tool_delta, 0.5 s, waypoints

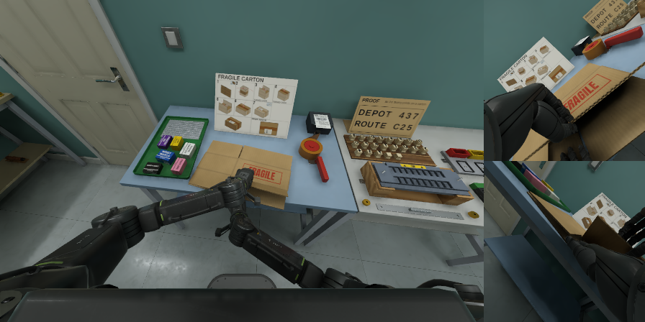R -33 711 289, -4 97 24, -13 -25 96, 27, tips 47 87 62, 23 122 80, 4 131 83, -15 123 80, -34 103 71. L 32 602 358, 12 97 22, -31 25 -92, 2, tips 14 -20 104, 17 -33 102, 4 -36 104, -11 -39 102, -23 -40 92. Base. Head 0 52. Camera 1530, 0 79 61, 100 0 0

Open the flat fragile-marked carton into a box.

R502501505505498509485t500500500i500497503m499493508r500496503l500500500 L481480432509508499498t499475491i498512492m501510494l499499500 B500500500 E501500
